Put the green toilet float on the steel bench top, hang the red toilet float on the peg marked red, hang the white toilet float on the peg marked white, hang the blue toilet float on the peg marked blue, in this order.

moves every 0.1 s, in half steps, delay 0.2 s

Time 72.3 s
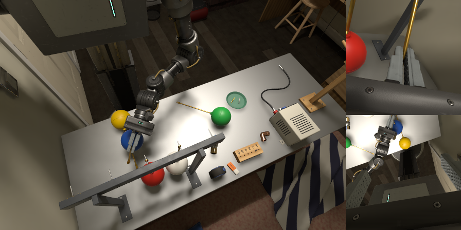C564 R445540310500600500405500470110e390486343 L461679296474518405406472520005e522667412

L468474445454482483500
L478484453465486488500
L486492458475488491500
L496500472487494494500
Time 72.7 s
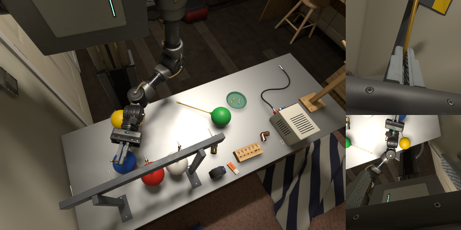C564 R445540310500600500405500470110e390486343 L454673284488485402401491513005e502670402

L502504482495498497500
L503506492
L500504496
hold
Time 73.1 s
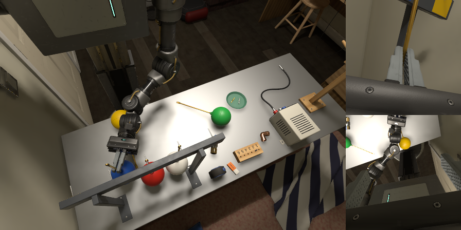C564 R445540310500600500405500470110e390486343 L453674278491477403401496510005e495669395

hold
hold
L501500498
L502500497
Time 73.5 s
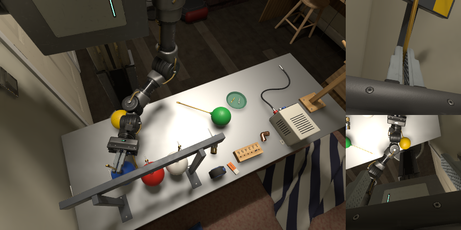C564 R445540310500600500405500470110e390486343 L453674278491477403401496510005e494669394

L504500493500502500500
L504502490
L504502490500502500500
L504502490
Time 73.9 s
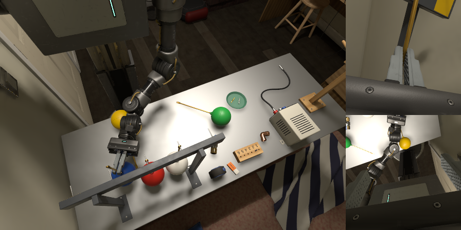C564 R445540310500600500405500470110e390486343 L454674277491477403401496511005e495669394

L505500492498500499500
L505500492
L505500492498500499500
L505500489497500501500
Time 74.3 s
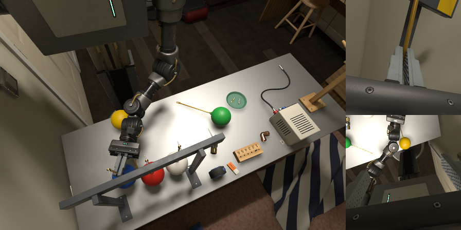C564 R445540310500600500405500470110e390486343 L455674275490476403401497511005e495669392

L505500489496500500500
L504500490497500498500
L504502490497500498500
L504500490497500498500
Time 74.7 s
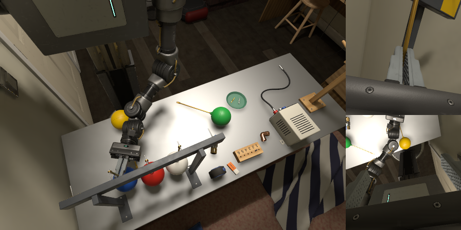C564 R445540310500600500405500470110e390486343 L456675273490474404401497511005e495668390

L504500490497500498500
L505500492497500498500
L505502492496500500500
L503500492496500500500
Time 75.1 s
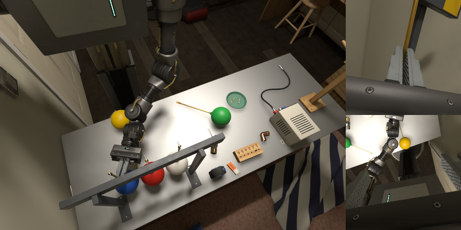C564 R445540310500600500405500470110e390486343 L456675271489472405401499511005e494668387

L501500494
hold
hold
hold
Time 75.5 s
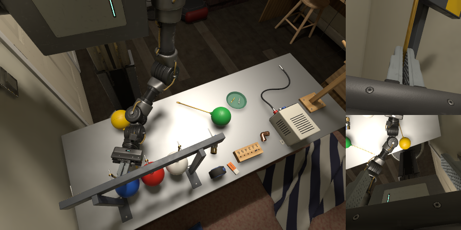C564 R445540310500600500405500470110e390486343 L457675269489470405401500511005e494668385

L500500500498500499525
hold
hold
hold
hold
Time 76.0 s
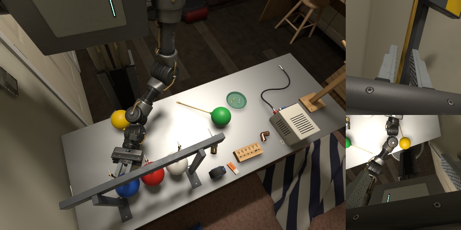C564 R445540310500600500405500470110e390486343 L457675269489469406401500511027e494667385

hold
L501500506500500500510
L503502511
L503508525
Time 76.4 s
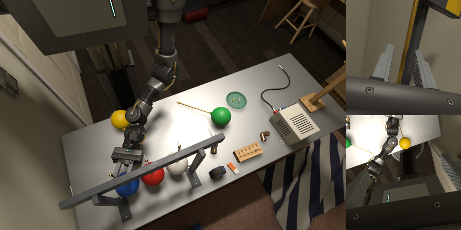C564 R445540310500600500405500470110e390486343 L457675269489469406401500511030e494667385

L503510540
L505506555500500500540
L509496565500500500540
L509486569
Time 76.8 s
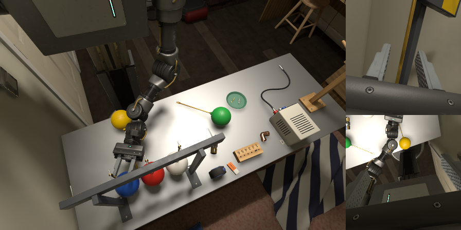C564 R445540310500600500405500470110e390486343 L458677275489469405401500511047e495668389

L508474566e539504555
L506470558
L505474548
L502480534
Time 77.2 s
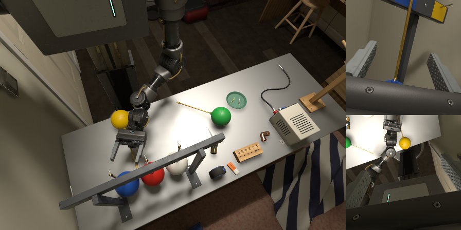C564 R445540310500600500405500470110e390486343 L459673289489470405401500511079e502670402

L502486523
L500492512
hold
hold
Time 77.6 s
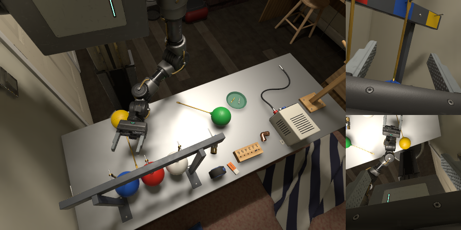C564 R445540310500600500405500470110e390486343 L460669296489470405401500511079e506670408

hold
hold
hold
hold
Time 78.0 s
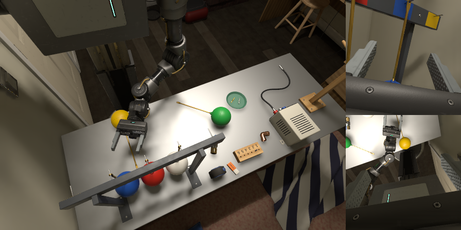C564 R445540310500600500405500470110e390486343 L460669296489469405401500511079e506670409

hold
hold
hold
hold
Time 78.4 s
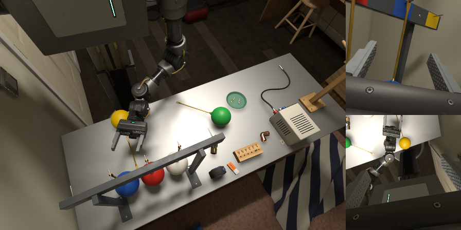C564 R445540310500600500405500470110e390486343 L460669296489469405401500511079e506670409

done
